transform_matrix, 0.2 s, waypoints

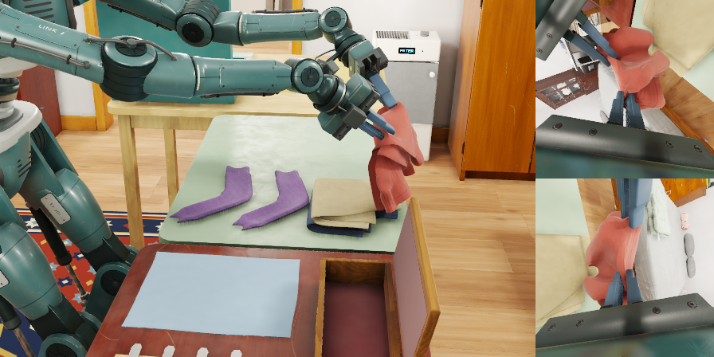R 753 17 921, 72 36 -60, 61 9 79, 8. L 758 107 946, 59 -56 -59, -2 72 -70, 6. Base. Camera 763 -1235 1414, -17 89 -43, 98 18 0
right matrix: -0.332 0.612 0.717 0.753 0.930 0.087 0.357 0.017 0.156 0.786 -0.598 0.921; gripper: 0.008
left matrix: -0.808 -0.019 0.588 0.758 -0.421 0.717 -0.555 0.107 -0.411 -0.697 -0.588 0.946; gripper: 0.006
base: 0.000 0.000 0.000

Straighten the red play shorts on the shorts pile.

right matrix: -0.266 0.667 0.696 0.751 0.957 0.093 0.276 0.009 0.119 0.740 -0.663 0.922; gripper: 0.004
left matrix: -0.815 -0.019 0.578 0.757 -0.415 0.717 -0.561 0.101 -0.404 -0.697 -0.592 0.948
